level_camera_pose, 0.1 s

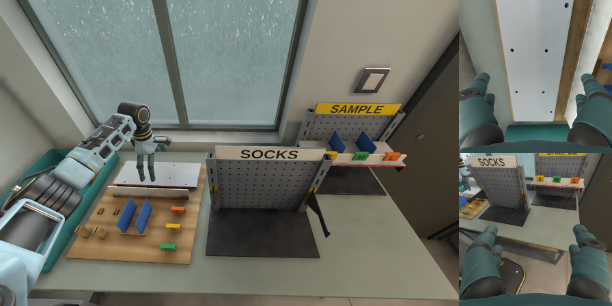R 419 345 -31, -24 48 85, 97 5 25, 112, tips 19 -66 131, 19 66 131, -19 66 131, -19 -66 131. L -286 527 487, 1 100 -1, -4 -1 -100, 112, tips 19 75 125, 19 -76 125, -19 -76 125, -19 76 125. Base. Head 11 44. Camera 613, 0 69 72, 100 0 0
R605586242476548585597505525112t500500500i500500500m500500500r500500500 L428632372501600499496499400112t500500500i500500500m500500500r500500500 B500500500 E500500

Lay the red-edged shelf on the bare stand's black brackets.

R605586242476547585597505525112 L428633373500600500495500400112t500500501
